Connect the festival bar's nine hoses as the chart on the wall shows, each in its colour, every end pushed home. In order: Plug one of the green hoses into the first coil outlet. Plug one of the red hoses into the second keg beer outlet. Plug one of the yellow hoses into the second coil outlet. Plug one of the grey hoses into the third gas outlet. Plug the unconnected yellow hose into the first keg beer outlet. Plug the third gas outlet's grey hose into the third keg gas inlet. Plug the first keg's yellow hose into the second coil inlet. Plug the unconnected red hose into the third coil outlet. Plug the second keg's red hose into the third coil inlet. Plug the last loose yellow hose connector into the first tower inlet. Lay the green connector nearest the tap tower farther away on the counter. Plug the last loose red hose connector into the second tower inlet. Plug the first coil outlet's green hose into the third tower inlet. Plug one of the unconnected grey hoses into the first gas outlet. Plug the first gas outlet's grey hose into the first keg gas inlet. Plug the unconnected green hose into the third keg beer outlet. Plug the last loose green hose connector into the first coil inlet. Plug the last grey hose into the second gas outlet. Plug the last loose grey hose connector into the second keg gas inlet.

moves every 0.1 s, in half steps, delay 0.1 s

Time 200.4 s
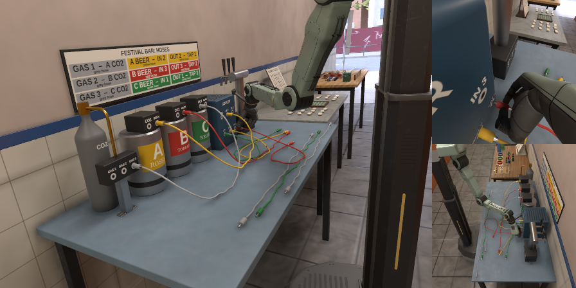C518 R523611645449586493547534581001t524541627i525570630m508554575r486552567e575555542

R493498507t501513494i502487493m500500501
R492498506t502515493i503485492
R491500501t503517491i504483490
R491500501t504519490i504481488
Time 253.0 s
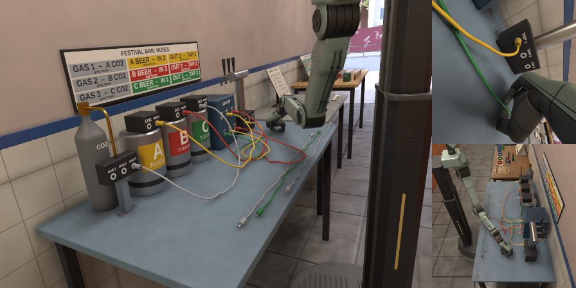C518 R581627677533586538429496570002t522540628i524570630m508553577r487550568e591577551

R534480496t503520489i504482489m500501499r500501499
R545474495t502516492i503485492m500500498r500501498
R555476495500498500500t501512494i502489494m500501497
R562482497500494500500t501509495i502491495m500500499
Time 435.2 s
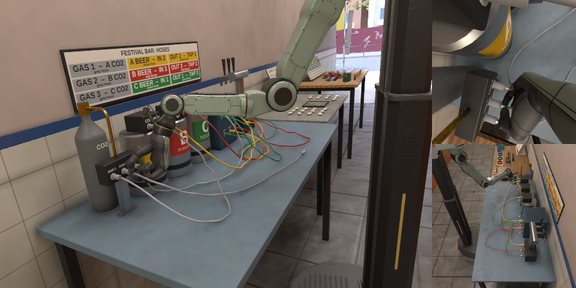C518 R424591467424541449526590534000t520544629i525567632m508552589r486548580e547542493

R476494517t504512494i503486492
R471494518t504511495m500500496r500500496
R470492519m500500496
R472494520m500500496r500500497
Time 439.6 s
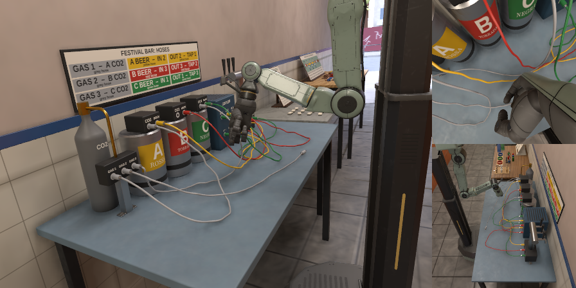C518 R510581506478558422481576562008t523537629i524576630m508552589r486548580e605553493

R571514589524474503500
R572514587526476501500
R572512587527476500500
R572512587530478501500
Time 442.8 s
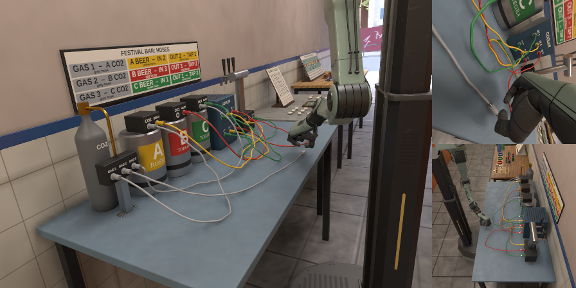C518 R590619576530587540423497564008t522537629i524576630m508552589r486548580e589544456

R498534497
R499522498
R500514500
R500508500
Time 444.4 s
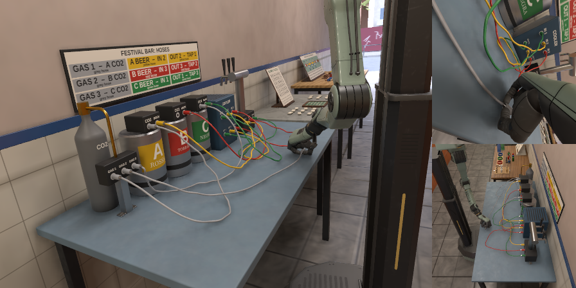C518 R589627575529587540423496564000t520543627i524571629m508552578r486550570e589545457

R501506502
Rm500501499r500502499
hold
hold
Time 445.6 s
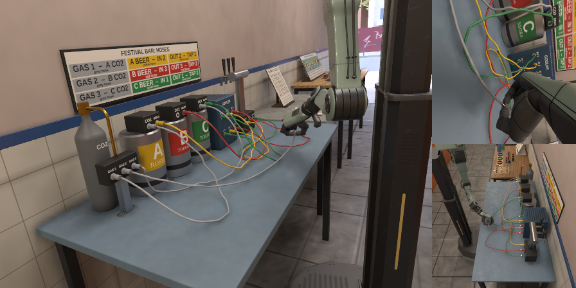C518 R582605588521580556406501533000t522543627i525571629m508554576r486552568e590547464

R444432518512452489500
R438434510512454486500
R433436499512454486500
R429438490512454486500
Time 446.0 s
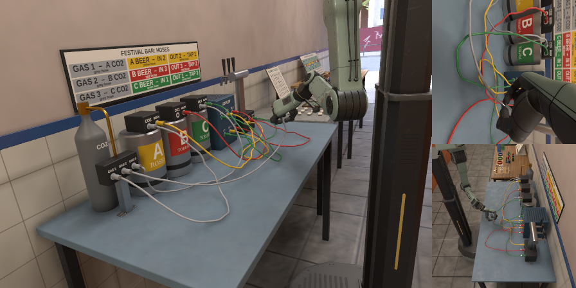C518 R569590592507573568400510500001t522543627i525571629m508554576r486552568e593550471

R423440481511454485500
R419442472510456486500
R416446464510458486500
R414448458510460486500
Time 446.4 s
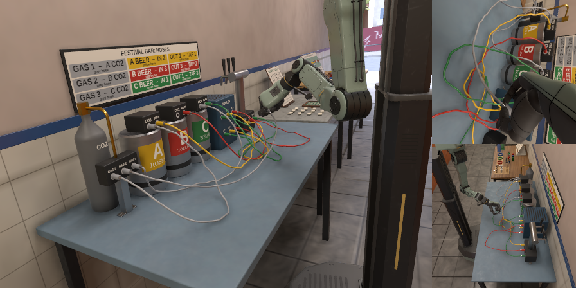C518 R551576587492567574408523469001t522543627i525571630m508554576r486552568e598551476

R416452452510464486500
R417456449508468487500
R420462446506470488500
R424468446505474489500
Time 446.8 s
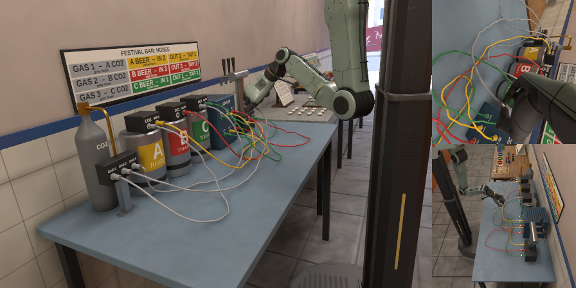C518 R533566577480563575422536449001t522543627i525571630m508554576r486552568e603552482

R424470446505476489500
R425472443503478488500
R427474442502482489500
R425478440500484490500
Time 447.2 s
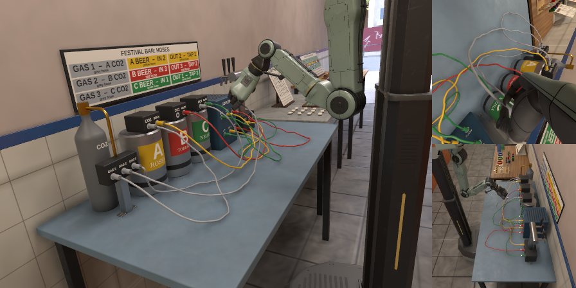C518 R516560564474562574435545439001t522543627i525571630m508554576r486552568e601553492

R423480437499484488500
R422482435498484487500
R417486429497486485500
R409492425496488483500t505518491
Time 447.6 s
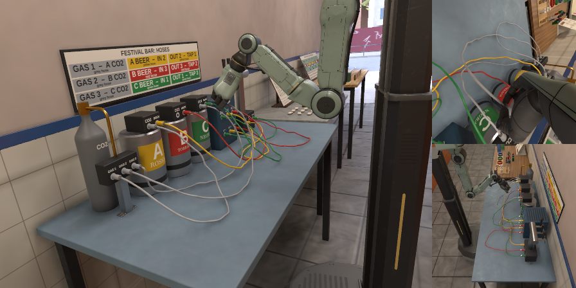C518 R500556550472564571447551433001t522543627i525571630m508554576r486552568e591554501

R402502425491492484500
R401512430487494482500
R412524460486498483500
R425532492485500489500
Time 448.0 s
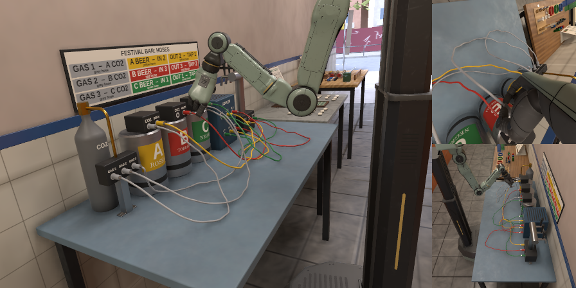C518 R479557534478572566458554427001t523542627i525571629m508554576r486552568e569550505

R446528514487502495500
R464516526492506499500
R478508521
R488504511
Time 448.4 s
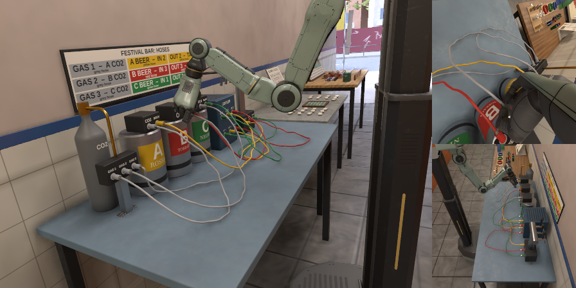C518 R468563537484577562458551425001t524542627i525570629m508554576r486552568e557546508

R495500503t503517492i503482489
R498500501t502513494i502486491m500500498r500500499
Rt501509497i501489494m500501498r500501498
Rt501507498i501492496
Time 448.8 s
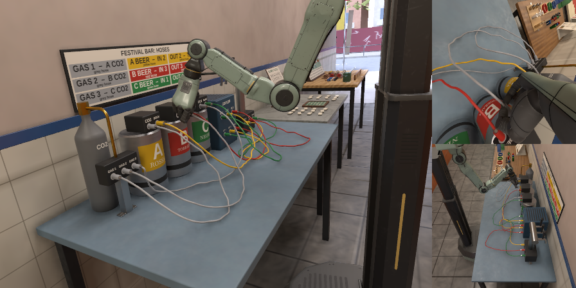C518 R467563538483577561458550425001t524542628i524570629m508554575r486552567e556546509

hold
Rm500499501r500499501
R498500501
R495504503
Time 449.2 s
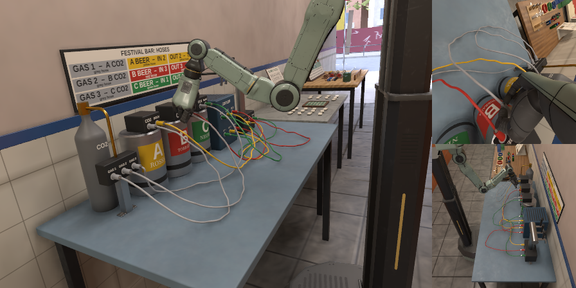C518 R467563538483577561458550425002t524541629i524570629m508554575r486552566e556546509

R493508507
R493508507
R493504507
R492502506
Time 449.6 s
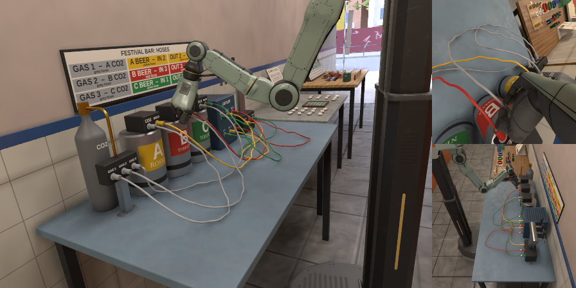C518 R465564539483577561458550425002t524541629i524570629m508554575r486552567e556546509

R491500504
R491500504
R490498507
R493494505501496502500
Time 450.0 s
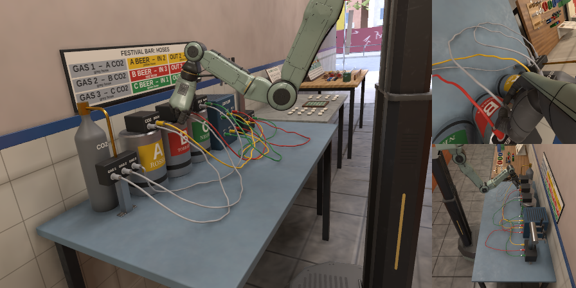C518 R463565540483577561458550425002t524541629i524570629m508554575r486552567e554545510

R496490501500494503500t501510496i502490495
R496488501500494503500t501512494i503488494m500500501
R494490502501494502500t501515493i503486492
R494494502t501517492i503484491
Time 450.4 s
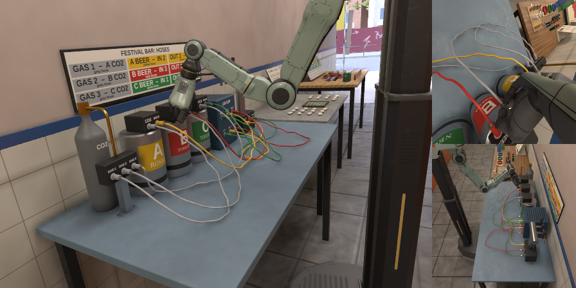C518 R462563541479577561460550423002t524541629i526570630m508554575r486552567e553544510

R491496501500498500500t501519490i502482489
R491496504t501521489i503480488
R491496509t501522488i504479487
R493498507
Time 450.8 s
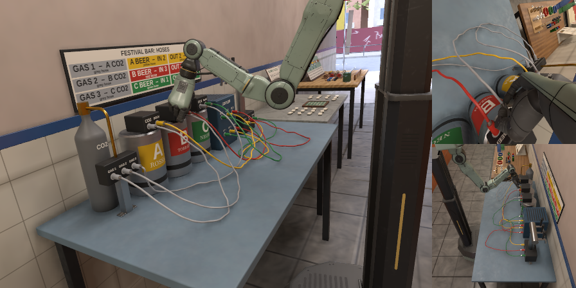C518 R462562541479577560461550423001t524542629i525571630m508554576r486552567e553544511

R495498503
R495498503
hold
hold
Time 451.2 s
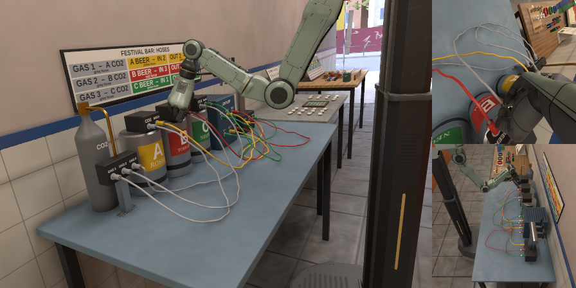C518 R461563541479577560461550423001t524542629i524571630m508554576r486552567e552544511

hold
R497498502t500511494i502488494
R498498501t499500500i500499500
Rt500499500i500501500
R502498499
R508502497t500499500i500501500
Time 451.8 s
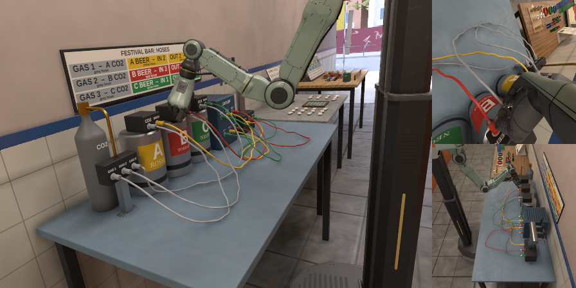C518 R461563541479577560461550423003t524540629i524572630m508554576r486552567e552544511

R513506493i500501500
R517508490t500496499i499504499
R516506491t500495499
R509504496t500496500i500502500m500499502r500499502
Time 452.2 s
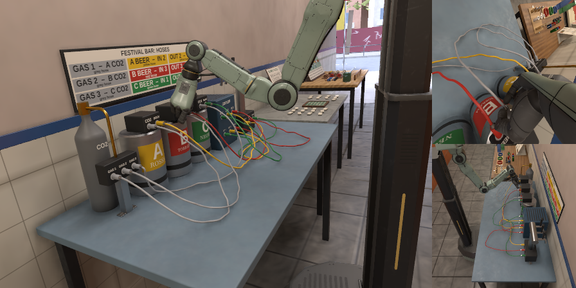C518 R464564540479577560461550423007t524538629i524575630m508554576r486552567e555545510

Rt499499500m500499507r500498506
Rm500498509r500499506
R500500500t499501500m500499509r500499507
Rt499502500i500499500m500500507r500498508
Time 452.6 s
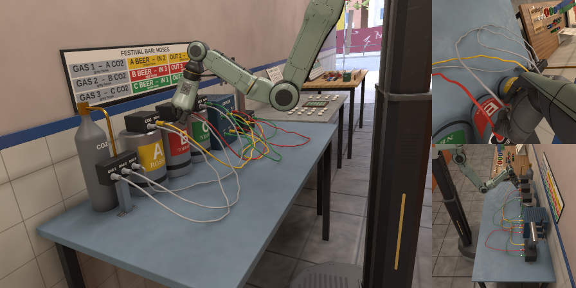C518 R465564540479577560461550423009t523536629i524576630m508552584r486550573e556546510

Rt499505500i500496500
R502500499
R503500500i500495500
R503500500i500495500
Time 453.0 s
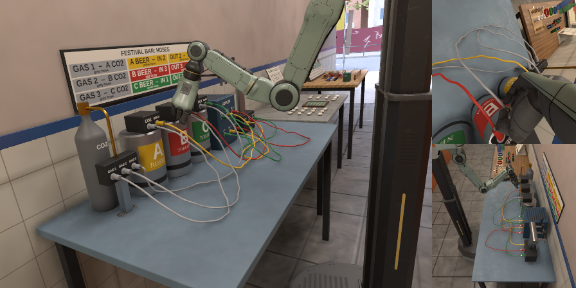C518 R465564539479577560461550423003t522540629i524572630m508552589r487548580e556546510

Rt500501500
Rt500503500i500495500
R497500500t500504500i500495500
R496500501t500504500
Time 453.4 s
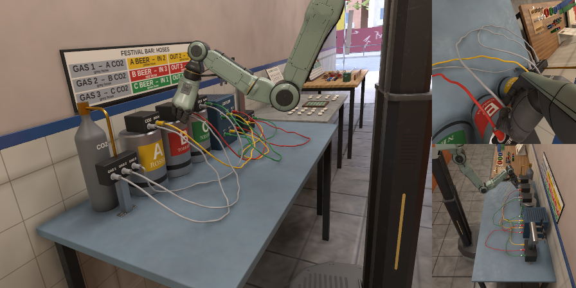C518 R465564539479577560461550423000t522542629i525567631m508552589r487548580e557546509

R495498503t500499500i501495500
R492498506i501495499
R486498508t500503499i501498499
R480498510t500509496i501495496m500500498r500501497
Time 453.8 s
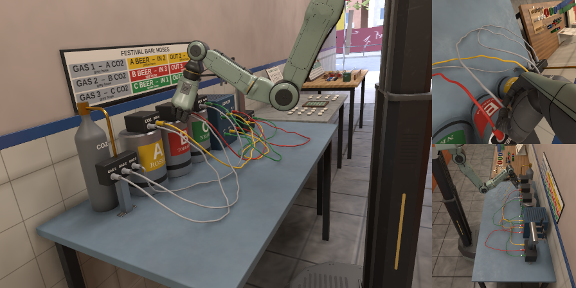C518 R465564540479577560461550423000t523541629i525563631m508552589r487548580e556545510

R477496516t500514494i501491494m500500496r500500496
R477498519t500514494i501489494
R474498519t500513495i502489495m500500496r500500497
R473500514m500500496r500500497
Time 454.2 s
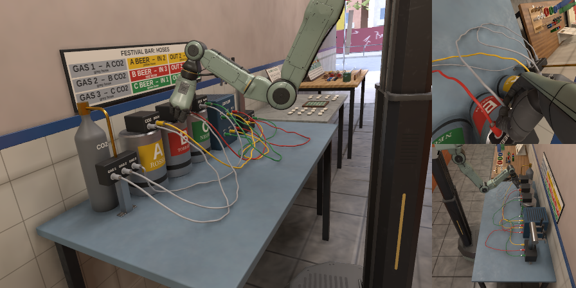C518 R463564541479577560462550423000t524544628i525565629m508552585r487548576e554544511

Rm500500496r500500497
Rm500500496r500501497
R475498513m500500496r500501497
hold
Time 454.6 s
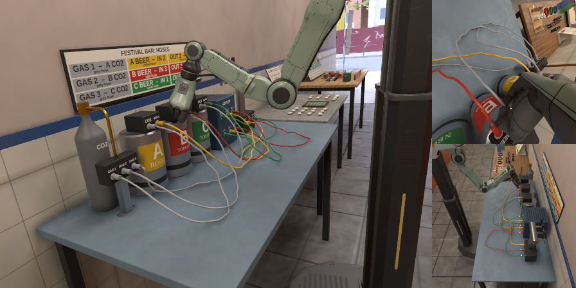C518 R462564541479577560462550423000t524544628i525564629m508552580r486549572e553544511

Rt500512495m500500498r500500497
R483498510t499506498i501497498m500500501r500500501
R489498505t498494502i498510501m500498505r500499506
R496498501t498488500i497519501m500500511r500498508
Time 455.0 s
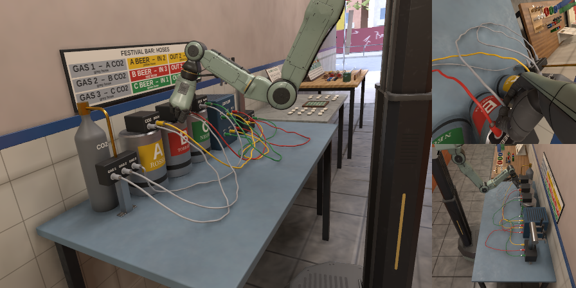C518 R462564541478577561461550423000t524544628i525565629m508552579r487549571e553544511

R502500496t498483501i497520501m500501510r500499507
R508502494t499486501
R509498496t500494501i500504500r500501502
R507494495t500499500
